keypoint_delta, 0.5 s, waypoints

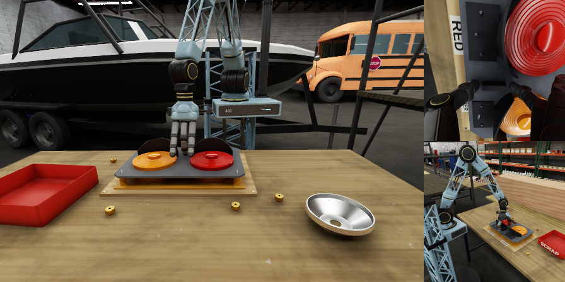R -101 274 775, -1 100 -6, -2 -6 -100, 62, tips 0 -44 176, 30 123 159, 0 41 178, -30 123 159. Base. Camera 341, 0 31 95, 100 1 0

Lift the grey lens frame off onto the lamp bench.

R500500500499499482500501518t500510500i500502498m500489500r500502498 B500500500
